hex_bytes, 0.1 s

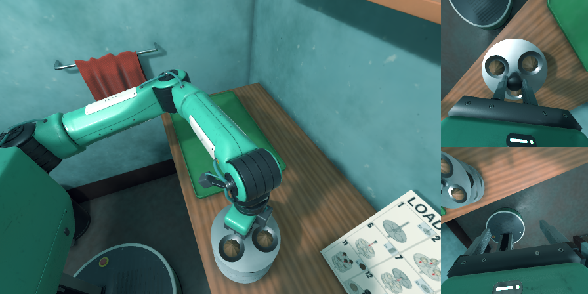R -62 404 -34, 0 100 0, 16 0 -99, 110. L 40 502 200, -1 100 -1, 55 1 83, 31. Base. Camera 706, -3 74 67, 100 4 0

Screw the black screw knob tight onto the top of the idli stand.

8008008008008008000008027FC80D8008008009EC800800800
